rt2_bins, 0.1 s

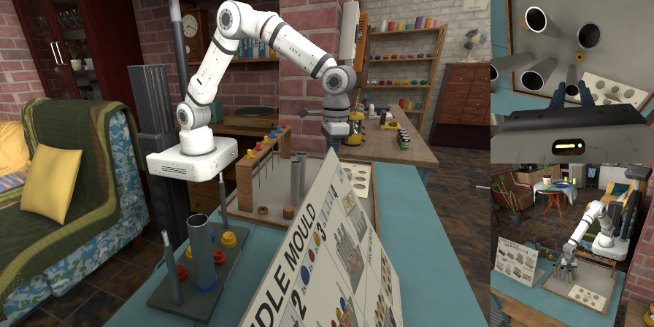R 627 -146 136, 0 0 -100, -33 95 0, 25. Base. Camera 667 -841 416, -38 84 -39, 92 40 -5

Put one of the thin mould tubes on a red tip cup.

0 128 128 133 128 128 128 255 128 128 128
